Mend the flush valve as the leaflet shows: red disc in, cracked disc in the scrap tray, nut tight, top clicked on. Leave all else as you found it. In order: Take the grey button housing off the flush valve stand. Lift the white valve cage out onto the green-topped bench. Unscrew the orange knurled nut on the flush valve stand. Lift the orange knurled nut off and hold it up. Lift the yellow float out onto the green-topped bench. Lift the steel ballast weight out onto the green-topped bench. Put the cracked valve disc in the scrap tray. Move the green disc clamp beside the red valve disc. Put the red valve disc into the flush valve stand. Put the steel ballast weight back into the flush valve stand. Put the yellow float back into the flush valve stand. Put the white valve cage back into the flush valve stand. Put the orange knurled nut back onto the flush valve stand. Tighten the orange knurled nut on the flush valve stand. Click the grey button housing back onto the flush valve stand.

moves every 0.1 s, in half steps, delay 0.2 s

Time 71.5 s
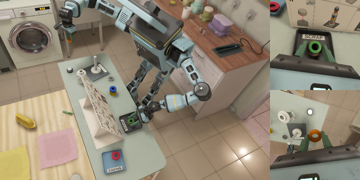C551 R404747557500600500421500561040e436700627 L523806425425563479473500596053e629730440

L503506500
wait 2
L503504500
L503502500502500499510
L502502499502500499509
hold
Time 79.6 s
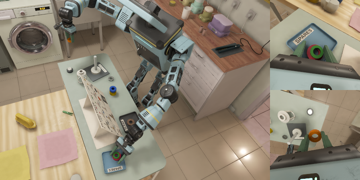C551 R404747558500600500421500561040e436700627 L500807360446563444428499569060e580740440

L515500517
L511500512
hold
hold
hold
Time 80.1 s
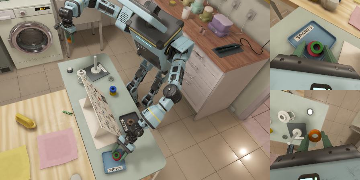C551 R404747557500600500421500561040e436700627 L503807363446563444428500569060e584737439

hold
L500500503500500500488
hold
L500502503
L500502500500500500492
hold
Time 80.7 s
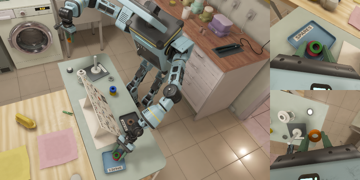C551 R404747557500600500421500561040e436700627 L502807363446563444428500569053e584737439

hold
L501492502500500500504
L503480500
L508456501
L516438508
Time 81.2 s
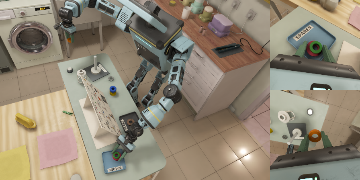C551 R404747557500600500421500561040e436700627 L502806364446563444428500569053e585736438

L522424516
L525418527
L522422543502504499500
L518436561502510499500
L512454581501518502500
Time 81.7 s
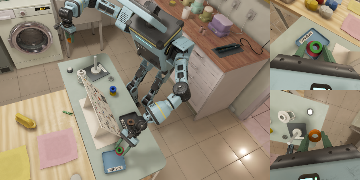C551 R404747557500600500421500561040e436700627 L508787368446563444428500570053e601723436

L508470596501522502500
L503480605502524499500
L496486610502524499500
L486488612502524499500e526488505
L477488611502526499500
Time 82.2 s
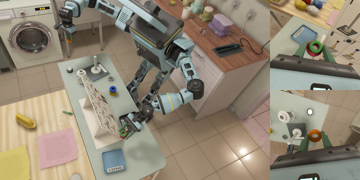C551 R404747557500600500421500561040e436700627 L510776392437563455442500581053e617719437

L467486607501526502500
L460488604501524502500
L456488602502522499500
L452486600502522499500
L451484598500524500500
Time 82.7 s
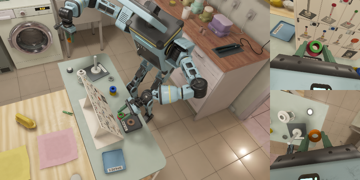C551 R404747557500600500421500561040e436700627 L504772419429563469460500592053e617717437

L452486600500524500500e450484497
L452486600501524502500e449484498
L452486600501522502500e443488500
L452484600500522500500
L454484599500524500500
